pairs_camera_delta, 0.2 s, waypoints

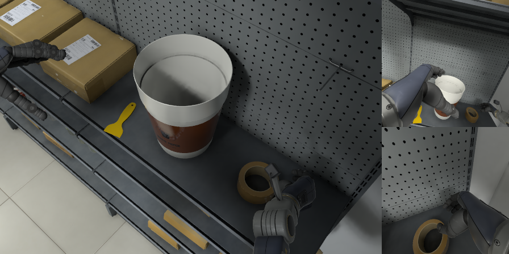R 239 128 963, -16 -15 98, 97 -21 13, 42, tips 15 19 124, 21 75 126, 4 75 125, -12 76 122, -28 78 109. L -251 -78 675, 86 28 43, -19 95 -23, 96, tips 15 12 123, 21 -106 124, 4 -106 125, -13 -107 122, -28 -104 102. Camera 972, 0 -57 -82

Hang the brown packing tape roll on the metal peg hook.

R: position x=+0 y=+2 z=+8 rotation rx=-0.4 ry=+0.0 rz=+0.0 grip=+1 thumb thumb_x=+0 thumb_y=+0 thumb_z=+0 index index_x=+0 index_y=+0 index_z=+0 middle middle_x=+0 middle_y=-1 middle_z=+0 ring ring_x=+0 ring_y=+0 ring_z=+0 little little_x=+0 little_y=+0 little_z=+0 | L: position x=+0 y=+0 z=-1 rotation rx=+0.1 ry=+0.0 rz=+0.0
